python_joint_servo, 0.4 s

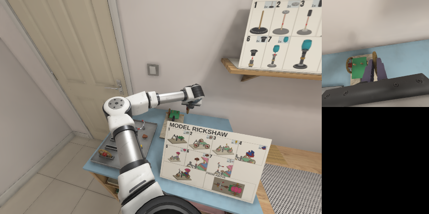R joints -42 101 91 104 115 70 -69, 870 -85 182, 63 0 -78, 1 -100 0, 9. Torso joints 662. Base. Head 9 38. Camera 255 13 627, 78 12 -62, 16 -99 0
arm.servo_j([-0.737, 1.766, 1.588, 1.807, 2.011, 1.215, -1.204])
arm.gripper.move(0.009)
torso.move(0.662)
base.move(0.000, 0.000, 0.000)
head.move(0.156, 0.663)

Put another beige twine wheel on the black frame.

arm.servo_j([-0.714, 1.646, 1.694, 1.752, 2.135, 1.081, -1.145])
arm.gripper.move(0.000)
